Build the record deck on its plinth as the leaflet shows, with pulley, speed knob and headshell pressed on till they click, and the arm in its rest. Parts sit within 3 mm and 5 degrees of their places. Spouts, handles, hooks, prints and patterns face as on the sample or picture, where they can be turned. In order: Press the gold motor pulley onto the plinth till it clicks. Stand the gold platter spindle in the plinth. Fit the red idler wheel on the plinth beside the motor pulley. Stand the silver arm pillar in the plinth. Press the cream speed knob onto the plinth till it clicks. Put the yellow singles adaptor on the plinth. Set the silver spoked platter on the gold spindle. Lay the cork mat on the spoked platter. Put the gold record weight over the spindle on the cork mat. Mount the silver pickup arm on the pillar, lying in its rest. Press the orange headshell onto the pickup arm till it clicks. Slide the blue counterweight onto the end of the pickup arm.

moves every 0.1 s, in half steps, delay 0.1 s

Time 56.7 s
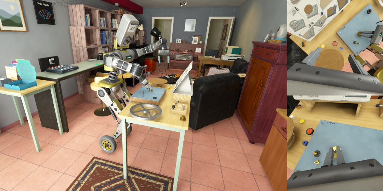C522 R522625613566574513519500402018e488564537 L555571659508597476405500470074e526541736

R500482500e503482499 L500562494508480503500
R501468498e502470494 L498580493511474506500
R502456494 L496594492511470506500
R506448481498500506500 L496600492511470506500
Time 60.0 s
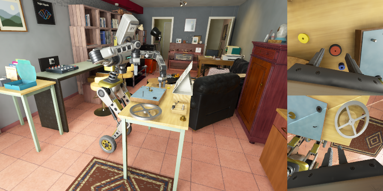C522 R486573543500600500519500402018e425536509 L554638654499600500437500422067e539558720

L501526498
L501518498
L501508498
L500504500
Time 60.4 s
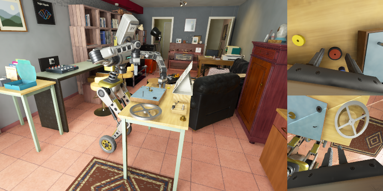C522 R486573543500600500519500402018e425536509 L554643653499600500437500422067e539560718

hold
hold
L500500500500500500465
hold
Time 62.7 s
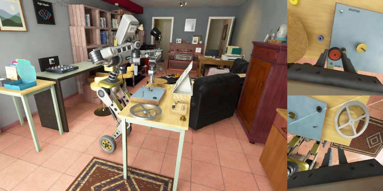C522 R486573543500600500519500402018e425537509 L523616638501600500465500406043e545550706

L444512473500482500500
L460510480499486502500
L475506487499492502500e504502470
L486502491500496500500e502498482
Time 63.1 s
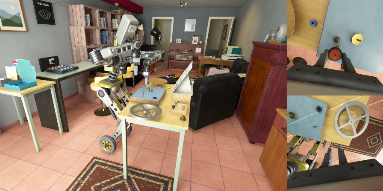C522 R486573543500600500519500402018e425537509 L510619632501600501479501402043e548553692

L493502496e501500490
Le501502498
hold
hold
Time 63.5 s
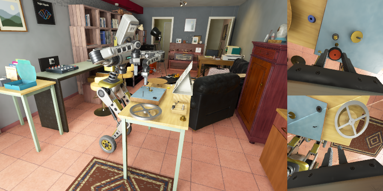C522 R486573543500600500519500402018e425537509 L508619631501600501481501402043e548553690

hold
hold
L503504499
L505508497
L508510496
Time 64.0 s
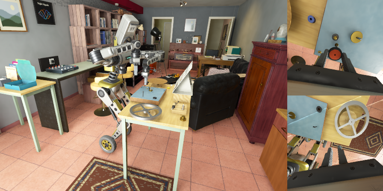C522 R486573543500600500519500402018e425537509 L509620631500600501480501402043e548553690

L512514496497500501500
L512516496
L512516496
L508514496
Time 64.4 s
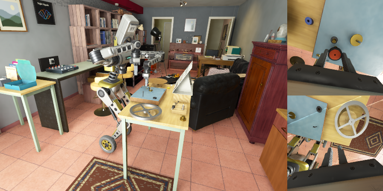C522 R486573544500600500519500402018e425537509 L511623630500600500480499402043e548555691

L505512497
L503512499
L500514500
L500514500
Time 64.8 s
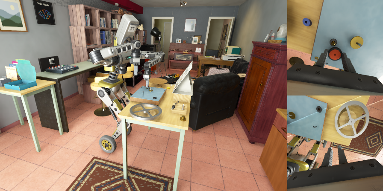C522 R486573543500600500519500402018e425537509 L512626629500600499480499402043e548556691

L498514499
L498512499
L498510499
L498506499
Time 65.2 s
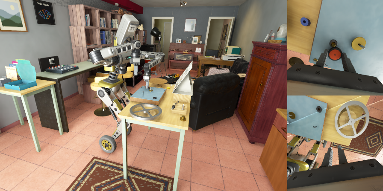C522 R486573544500600500519500402018e425537509 L512629629500600500481500402043e548558690

L498504499
hold
hold
hold
R509504499501502498524e503494499 L500500500500500500514
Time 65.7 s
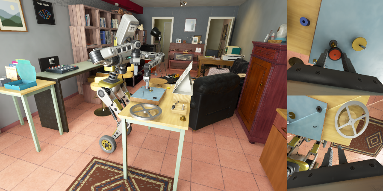C522 R486573544500600500519500402018e425537509 L512629629500600500481500402043e548559690

R520508496499504496500e507494498
R538516494501506492500e515492501 L500494500
R556520491502508488500e521498501 L500484500
R573524489501512484500 L505466504
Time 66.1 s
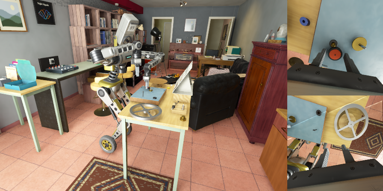C522 R491575543504600500516500401042e427535509 L512629629500600500481500402057e548558690

R585532486502514482500 L509452511
R589534486502514482500 L518438523
R590534484501514479500 L525428534
R590534484499514478500 L533424545
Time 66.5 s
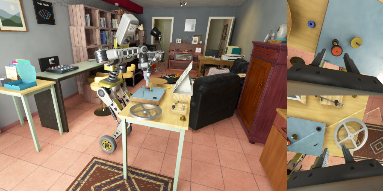C522 R508581540516599501507500400042e435536509 L514619632500600499481499402057e548552695

R590536484499514478500 L538424551
R592538484501514479500e544506506 L543424554
R590540484499514478500e546504509 L544424557
R590540484499514478500 L545426560
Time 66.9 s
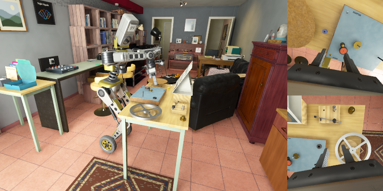C522 R528589537530595499496500400042e444538510 L522602643500600499481499402057e542544712

R590542484499514478500 L545428560
R590544482496514480500 L545430560
R590544484496514480500 L545432560
R590546484496514480500 L543440554e466488537
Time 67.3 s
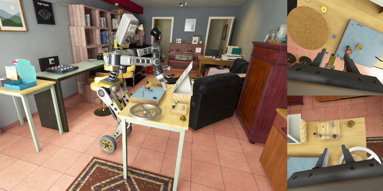C522 R547599533544590493486500401042e456541513 L532586656500600499480499402057e533541728

R589548481494514479500 L535450546e474490527
R589548481494514479500 L525466534
R586548482494514479500 L516480522
R577542484496512482500 L508490509
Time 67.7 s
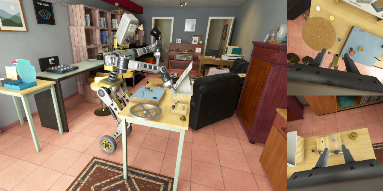C522 R567609529555582486476499403042e468548518 L540575666500600499480499402057e527540734

R563534487496510486500
R546524490497508489500
R527516494498506493500 L500502500
R512506496
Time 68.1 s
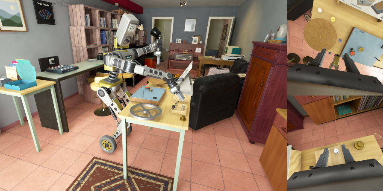C522 R581617527562576479468500405042e478555525 L541574667500600499481500402057e527540735

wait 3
R500500500
hold
hold
R500506500
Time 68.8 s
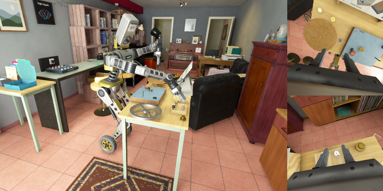C522 R582618526563575478467500406042e479556526 L541574667500600500481500402057e527540735

R502512501
R502522501
R503532503499500497500
R501542503
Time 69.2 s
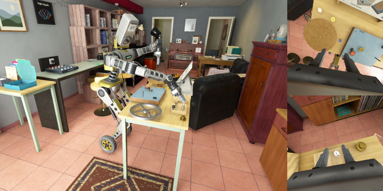C522 R582621526563574478467500406042e480558527 L541574667500600500481500402057e527540735

R501544503e507514511
R500538500e509516510
R502526501e504514508
R499518502
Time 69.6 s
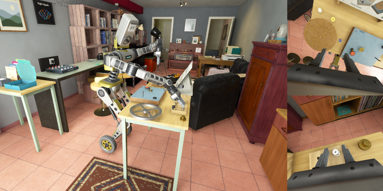C522 R583630527564574477467500406042e481562529 L541574667500600500481500402057e527540735

R500508500
hold
R500502500
R500500500500498500467
